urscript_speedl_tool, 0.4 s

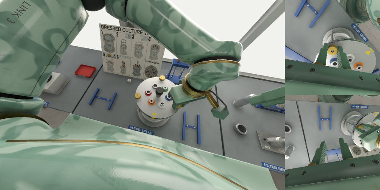R 306 221 102, -23 97 7, -97 -23 -1, 34. L 142 347 143, 0 100 -1, -96 -1 -26, 24. Base. Head 15 62. Camera 1384, 0 88 48, 100 0 0

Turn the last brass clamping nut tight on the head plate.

speedl(in_tool([0.000, 0.000, 0.000, 0.00, 0.00, 0.00]), a=5) # right
rq_move(176) # right
speedl(in_tool([-0.002, -0.001, 0.000, 0.01, -0.02, 2.09]), a=5) # left
rq_move(255) # left
set_base([0.000, 0.000, 0.000])
set_head([0.00, 0.00])
